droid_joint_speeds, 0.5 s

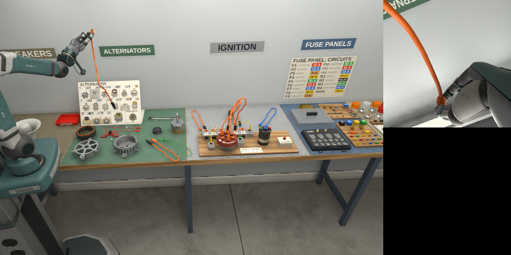R joints -55 -10 128 -56 -105, 386 407 1538, 84 19 51, -28 95 10, 3, tips 16 33 124, 16 59 125, 7 45 62. Torso joints 745. Base. Camera 573 -967 1895, 18 79 -58, 97 -23 -2

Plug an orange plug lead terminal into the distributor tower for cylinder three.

[0.01, 0.01, -0.01, 0.00, 0.01, 1.00, 0.000, 0.000, 0.000, 0.000, 0.000, 0.000, 0.000, 0.000, 0.000, 0.000, 0.030, 0.000, -0.028]
